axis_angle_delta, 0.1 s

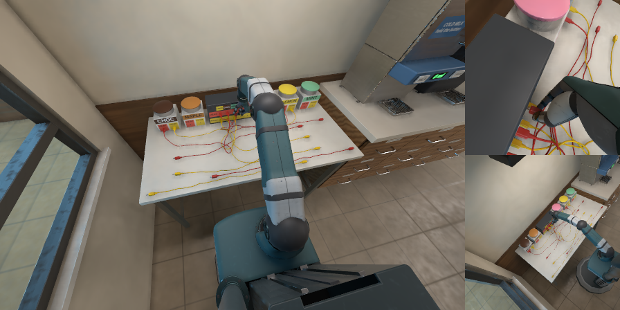R 761 -26 88, 29 57 -77, -13 -77 -62, 1, tips 15 36 125, 16 58 126, 7 45 63. Base. Head -12 55. Camera 10 158 733, 56 -12 -82, -21 -98 0

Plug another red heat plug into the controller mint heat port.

position: 0.3 -0.1 0.0; rotation: -0.23 -0.97 -0.08 0.2; gripper: 0.0; thumb: 0.3 2.9 -1.3; index: 0.6 -2.9 -1.4; middle: 0.0 0.0 0.0
head: 0.1 -0.1
